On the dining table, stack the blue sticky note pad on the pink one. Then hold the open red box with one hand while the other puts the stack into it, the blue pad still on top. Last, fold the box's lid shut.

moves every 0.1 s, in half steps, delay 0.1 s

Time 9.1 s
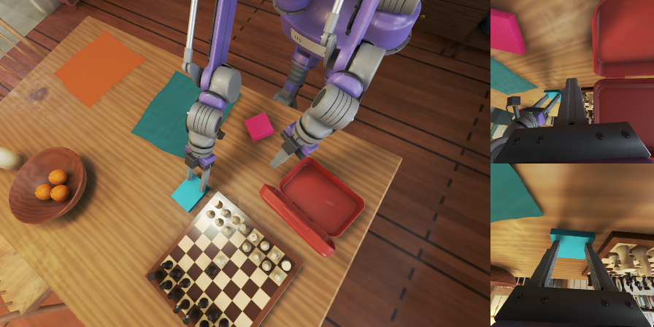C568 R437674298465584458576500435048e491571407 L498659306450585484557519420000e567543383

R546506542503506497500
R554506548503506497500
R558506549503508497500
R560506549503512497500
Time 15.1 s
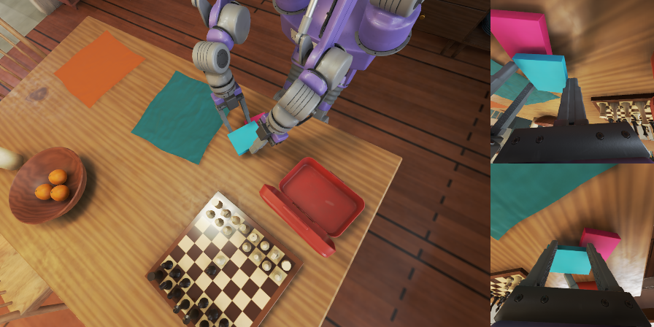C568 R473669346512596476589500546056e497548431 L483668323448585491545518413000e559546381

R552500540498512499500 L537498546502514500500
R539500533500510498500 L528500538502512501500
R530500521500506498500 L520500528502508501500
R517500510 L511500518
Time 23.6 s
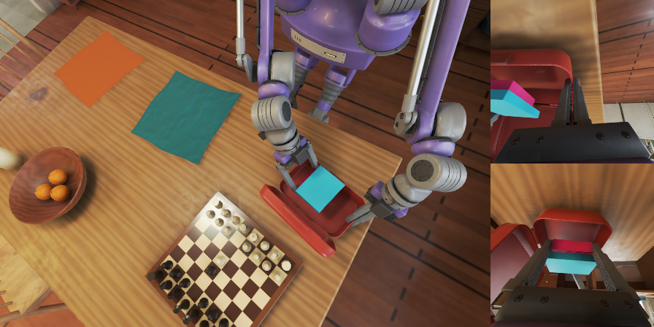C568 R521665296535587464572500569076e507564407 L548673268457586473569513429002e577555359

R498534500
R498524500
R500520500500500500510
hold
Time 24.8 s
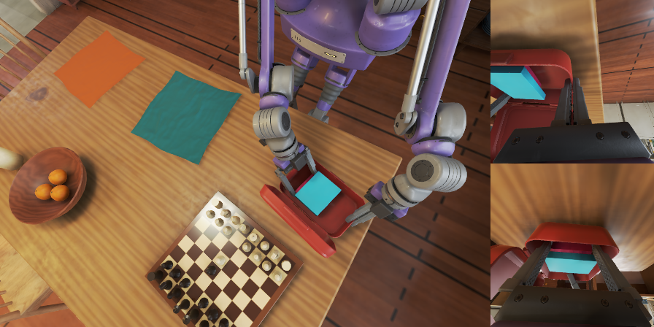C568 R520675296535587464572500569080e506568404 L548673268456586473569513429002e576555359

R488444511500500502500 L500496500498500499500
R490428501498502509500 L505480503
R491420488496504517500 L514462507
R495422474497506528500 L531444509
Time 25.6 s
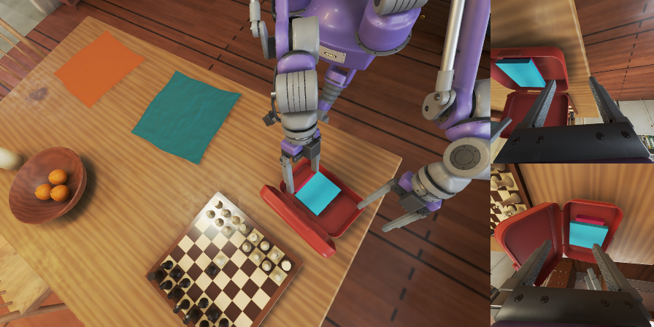C568 R516646290506591460573524564080e512557413 L559659268457586473569512429071e580548367

R499426457493508537500 L577470486
R498426459493508539500 L559476489
R496430460493508539500 L542484493
R490454459494508534500 L522492496
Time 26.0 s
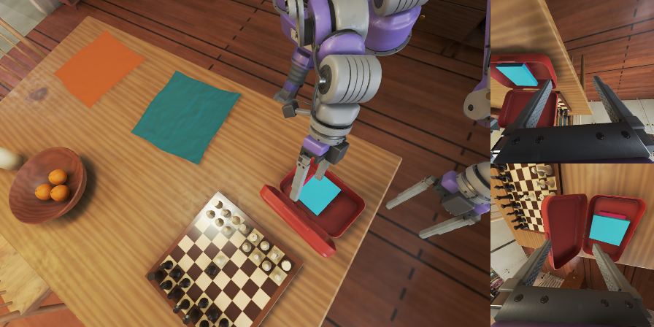C568 R516630281479587456567546559080e518559411 L574653266457586473569512428080e584547368

R484486461495506528500
R475526465497504521500
R469554469498504515500
R466566472499504511500
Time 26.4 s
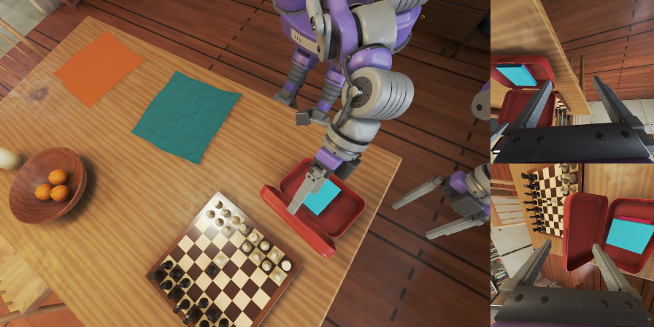C568 R512630273461581455559559555080e522566404 L576652266457586473569512429080e585547368

R468566473499502511500
R473558476498502509500
R479546481500502506500
R487526489
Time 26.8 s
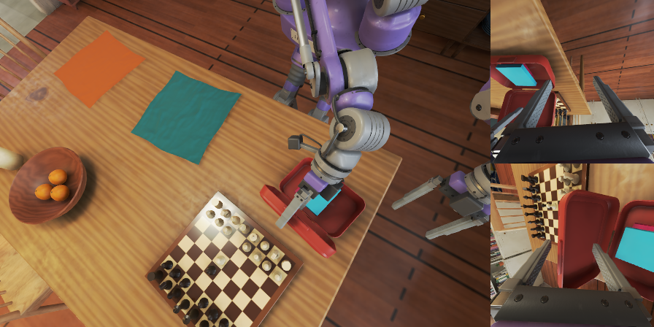C568 R506643268455577455556564553080e522575398 L576652266457586473569512429080e585547368

hold
hold
hold
R500510500
R503516503
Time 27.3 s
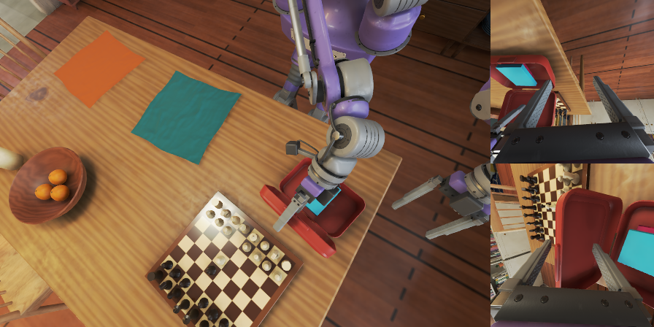C568 R505645267454577456555564553080e522578396 L576652266457586473569512429080e585547368

R512504514
R524486523
R533480531
R536480534
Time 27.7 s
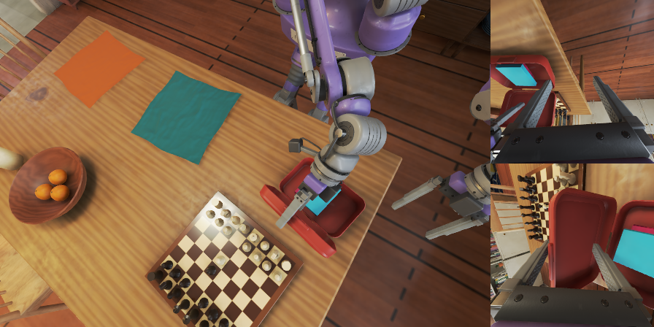C568 R506646268454577456556564553080e523575398 L575652266457586473569512429080e585547368

R541484539500500500500
R543486540
R546492544
R547500546
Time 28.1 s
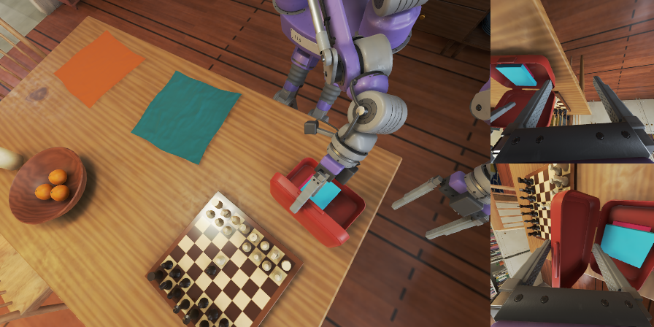C568 R516642277454577455555564553080e525567403 L575652266457586473569512429080e585547368

R549512545
R546522544501500498500
R541542541507500494500
R539562538510500491500
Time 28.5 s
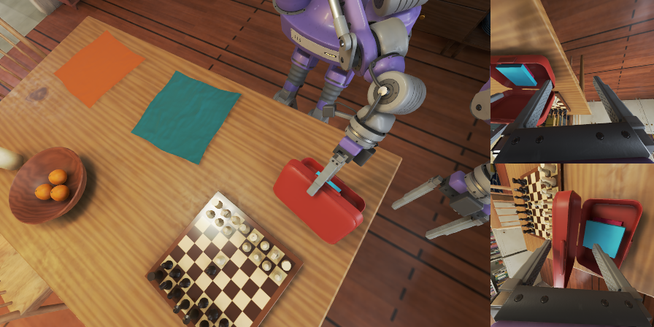C568 R525644287454577455556564553080e528562408 L576652266457586473569512429080e585547368

R536566534510500491500
R538556534508500492500
R538544536
R539536538
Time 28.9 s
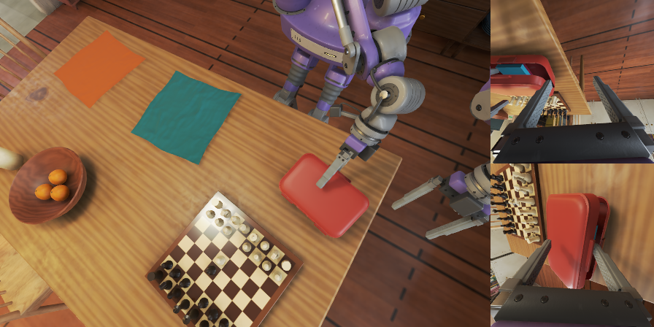C568 R533656294459582460559557557080e530563408 L576652266457586473569512429080e585547368

R531530531
R524528523
R513526511
R503526503
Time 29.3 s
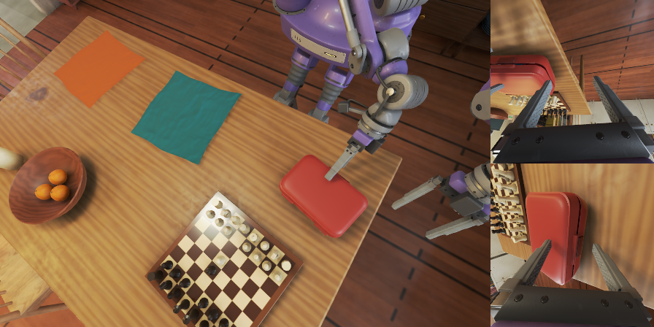C568 R540663301459582461559557557080e533563408 L576652266457586473569512429080e585547368

R500526500
R498526499
R498526500
hold
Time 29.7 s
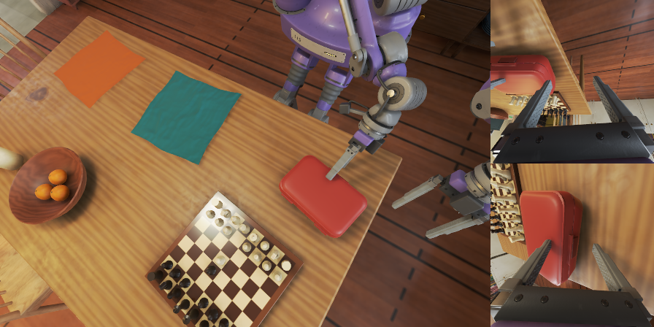C568 R541666302458581459558559556080e534564407 L576652266457586473569512429080e585547368

R500524500
hold
R500520500
R500496500
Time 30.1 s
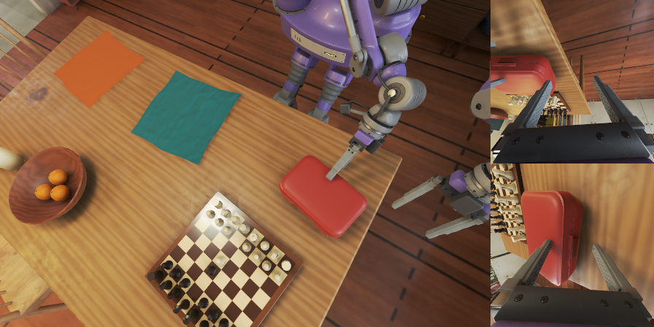C568 R541666301456579458557561555080e534565407 L576652266457586473569512429080e585547368

R501468504
R501434520
R505412544
R508412564501500498500
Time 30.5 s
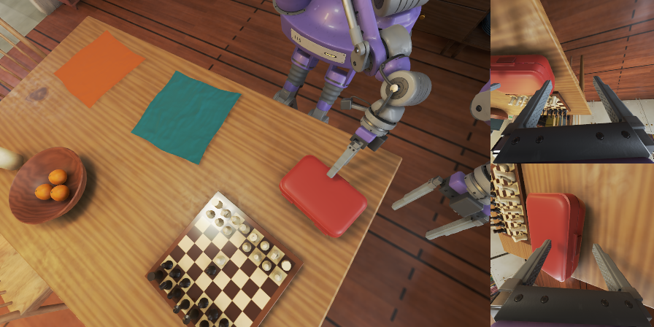C568 R541659303459582460559557557080e532560411 L576652266457586473569512429080e585547368

R508422570
R507442558
R505460542
R502480522
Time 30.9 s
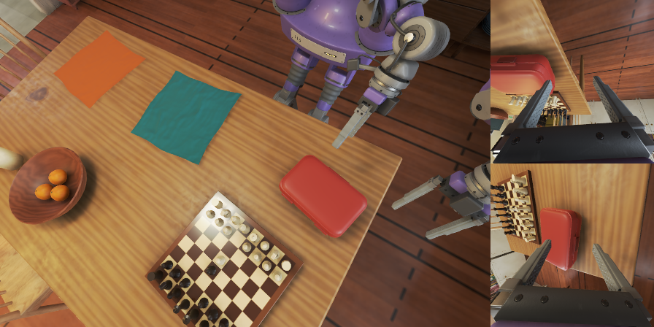C568 R543643316460583461560556557080e528548424 L576652266457586473569512429080e585547368

hold
hold
R500500498
hold
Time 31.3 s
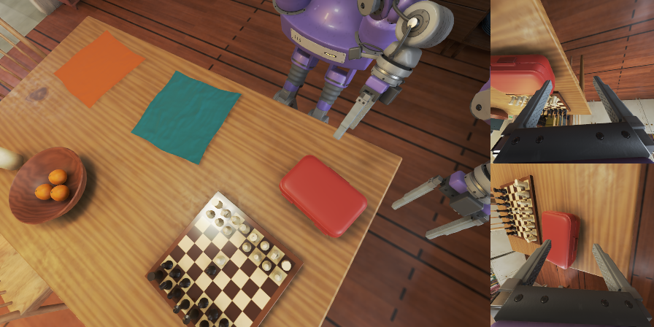C568 R543640319460583461560556557080e527546427 L576652266457586473569512429080e585547368

R500500500
hold
hold
hold
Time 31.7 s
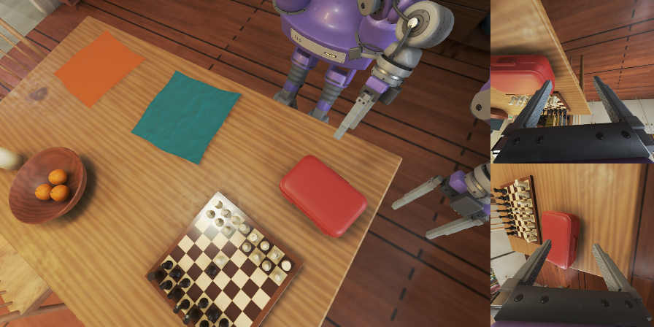C568 R543640319460583461560556557080e527547427 L576652266457586473569512429080e585547368

hold
hold
hold
hold
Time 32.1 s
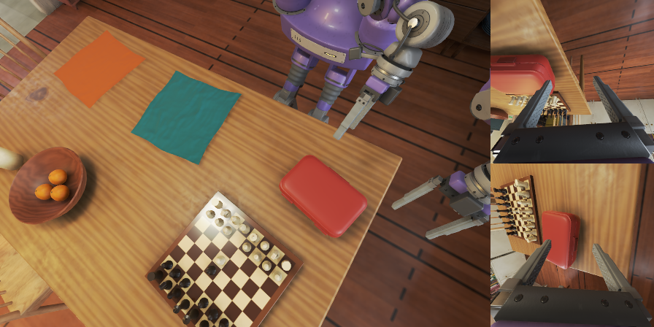C568 R543640319460583461560556557080e527547427 L576652266457586473569512429080e585547368

done
